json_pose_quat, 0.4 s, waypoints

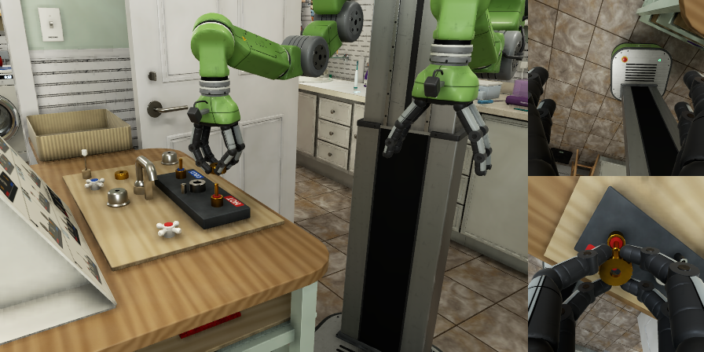R 436 -211 123, -1 0 -100, 27 -96 0, 7, tips 20 -11 145, 18 12 145, -18 12 145, -18 -12 145. L 337 194 199, 0 0 -100, 0 -100 0, 126, tips 18 74 147, 18 -74 147, -18 -74 147, -18 74 147. Base. Camera 1054 381 406, -75 -57 -34, -61 79 1
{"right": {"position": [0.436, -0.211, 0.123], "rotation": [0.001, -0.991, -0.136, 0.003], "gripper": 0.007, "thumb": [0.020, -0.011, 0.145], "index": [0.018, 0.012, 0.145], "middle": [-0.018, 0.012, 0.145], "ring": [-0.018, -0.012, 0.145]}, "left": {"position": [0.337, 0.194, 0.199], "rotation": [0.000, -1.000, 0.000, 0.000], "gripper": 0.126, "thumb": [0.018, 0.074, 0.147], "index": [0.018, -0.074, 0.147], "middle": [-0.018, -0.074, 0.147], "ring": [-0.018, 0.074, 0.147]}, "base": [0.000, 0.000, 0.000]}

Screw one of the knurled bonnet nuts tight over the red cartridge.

{"right": {"position": [0.443, -0.210, 0.094], "rotation": [0.002, -0.991, -0.135, 0.001], "gripper": 0.000, "thumb": [0.019, 0.002, 0.139], "index": [0.018, -0.007, 0.136], "middle": [-0.018, -0.008, 0.136], "ring": [-0.018, 0.008, 0.136]}, "left": {"position": [0.337, 0.193, 0.199]}}
